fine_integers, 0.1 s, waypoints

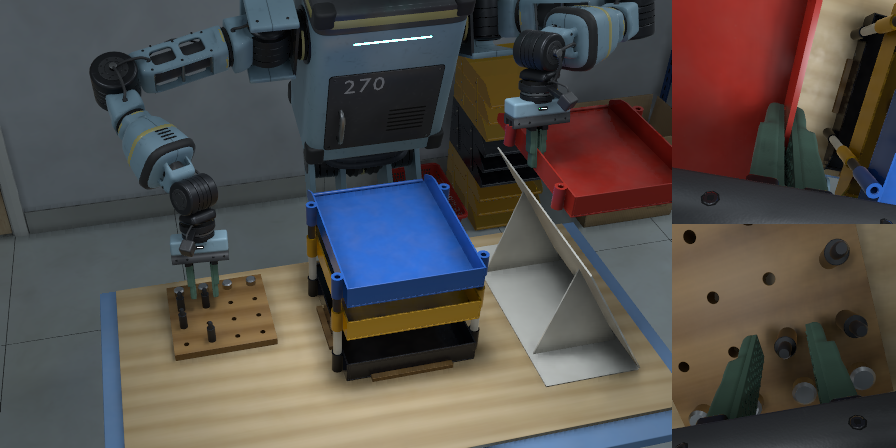R 413 -463 67, 26 -2 -97, -9 -100 0, 33. L 497 177 337, 26 0 -97, 0 -100 0, 3. Base. Camera 1759 -515 1240, -77 19 -60, 23 97 0
41317,-46283,6735,31045,-1417,4048,3274,49747,17705,33663,31125,14,4071,274,0,0,0

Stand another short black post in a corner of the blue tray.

41279,-46260,4509,31040,-1423,4082,3274,49783,17710,33787,31164,-161,4120,35,0,-40,0
